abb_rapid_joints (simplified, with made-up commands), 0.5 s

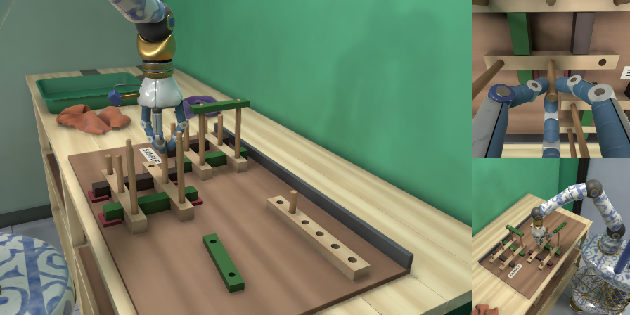R joints -23 29 15 95 -10 56 -19, 462 272 130, 2 0 -100, 50 87 1, 10, tips 0 -12 146, 12 7 146, -12 7 147. Torso joints 488. Base. Camera 195 -541 472, 44 81 -40, 88 -47 2
MoveAbsJ [-22.8,28.7,15.5,95.3,-9.5,56.1,-18.6], v10, fine, tool0;
g_MoveTo 9.8;
Set_thumb [0.0,-11.6,146.0];
Set_index [11.6,6.8,145.9];
Set_middle [-11.8,6.9,146.5];
Set_torso [488.1];
Set_base [0.0,0.0,0.0];

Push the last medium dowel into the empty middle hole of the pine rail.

MoveAbsJ [-22.8,28.9,15.4,95.4,-9.6,55.9,-18.6], v10, fine, tool0;
g_MoveTo 18.9;
Set_thumb [0.0,-16.4,146.2];
Set_index [15.3,8.9,145.9];
Set_middle [-15.7,9.4,146.1];
Set_base [0.2,0.1,0.0];
